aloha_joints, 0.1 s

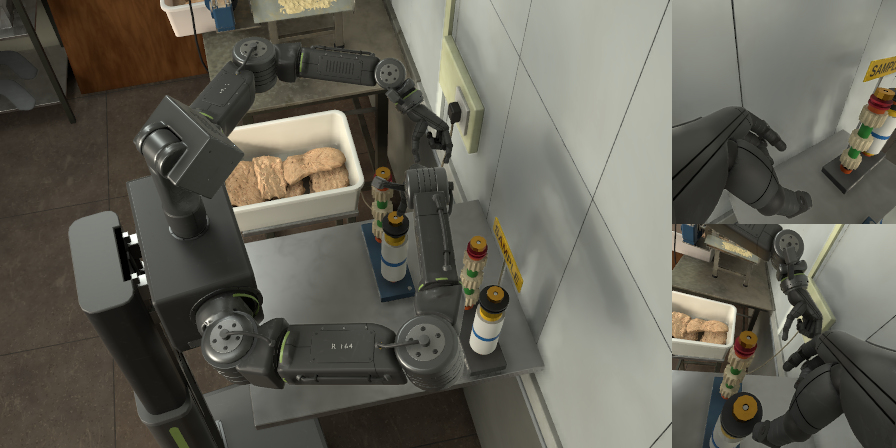R joints 104 32 -90 106 101 -54 27, 462 34 323, -20 16 -97, 61 79 0, 41, tips 13 3 104, 13 76 106, 6 37 62, -8 34 55, -18 33 50. L joints 84 54 -88 83 130 -47 2, 580 169 246, -28 -64 -71, -92 40 0, 32, tips 12 -9 104, 12 -70 105, 6 -37 62, -9 -34 55, -18 -33 49. Torso joints 801. Base. Camera 91 -784 1476, 16 57 -81, 95 -32 -4
[1.469, 0.948, -1.530, 1.452, 2.269, -0.826, 0.038, 0.40, 0.012, -0.009, 0.104, 0.012, -0.070, 0.105, 0.006, -0.037, 0.062, -0.009, -0.034, 0.055, -0.018, -0.033, 0.049, 1.807, 0.566, -1.568, 1.850, 1.756, -0.945, 0.475, 0.51, 0.013, 0.003, 0.104, 0.013, 0.076, 0.106, 0.006, 0.037, 0.062, -0.008, 0.034, 0.055, -0.018, 0.033, 0.050, 0.801, 0.000, 0.000, 0.000]

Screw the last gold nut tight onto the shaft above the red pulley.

done
